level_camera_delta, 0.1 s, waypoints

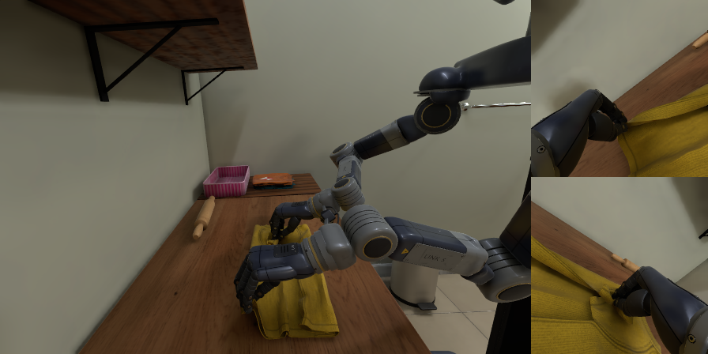R 15 361 644, -40 91 14, -86 -42 30, 0, tips 14 46 123, 22 52 126, 1 51 126, -12 46 122, -27 49 109. L -45 325 374, -47 88 2, 88 47 -4, 0, tips 15 -39 125, 21 -52 126, 6 -51 126, -12 -47 122, -28 -49 109. Base. Camera 394, -1 27 96, 100 5 0

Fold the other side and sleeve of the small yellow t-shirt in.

R500500499500500500500t507536478i496474488m503489494r500501500l500500500 L492505501500500499500t505458475i498523488m499514492r500499500l500500500 B499500500
